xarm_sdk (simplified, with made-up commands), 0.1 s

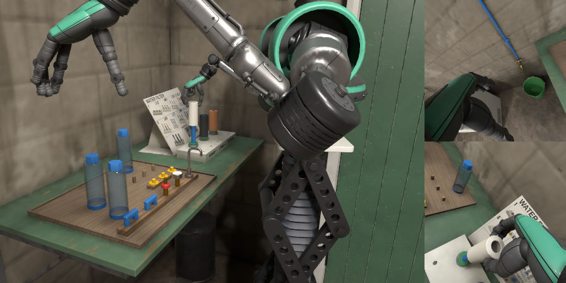R 377 -555 248, 0 0 -100, 98 19 0, 38, tips 15 19 124, 24 72 125, 6 72 125, -10 43 56, -22 42 51. L 418 426 462, 0 0 -100, -100 0 0, 96, tips 15 12 123, 21 -106 124, 4 -106 125, -13 -107 122, -28 -104 102. Base. Camera 173 944 542, 7 -95 -30, -100 -8 1
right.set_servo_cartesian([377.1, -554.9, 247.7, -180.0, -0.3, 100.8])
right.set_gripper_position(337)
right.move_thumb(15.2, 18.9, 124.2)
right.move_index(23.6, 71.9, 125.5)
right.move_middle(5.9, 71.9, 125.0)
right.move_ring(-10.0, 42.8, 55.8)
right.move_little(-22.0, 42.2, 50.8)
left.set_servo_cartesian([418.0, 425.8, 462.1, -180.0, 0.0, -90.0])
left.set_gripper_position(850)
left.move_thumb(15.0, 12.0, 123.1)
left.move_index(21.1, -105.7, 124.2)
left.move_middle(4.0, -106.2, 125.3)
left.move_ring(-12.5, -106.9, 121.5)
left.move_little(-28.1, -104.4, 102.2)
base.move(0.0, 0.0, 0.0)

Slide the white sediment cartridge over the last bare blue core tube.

right.set_servo_cartesian([377.1, -554.8, 215.3, -180.0, -0.2, 100.8])
right.set_gripper_position(205)
right.move_thumb(16.4, 33.4, 121.6)
right.move_index(22.7, 64.0, 124.0)
right.move_middle(5.9, 65.7, 123.2)
right.move_ring(-10.4, 42.2, 56.1)
right.move_little(-21.5, 41.8, 51.1)
left.set_servo_cartesian([418.1, 425.9, 462.0, -180.0, 0.0, -90.0])
base.move(-0.1, -0.1, 0.0)
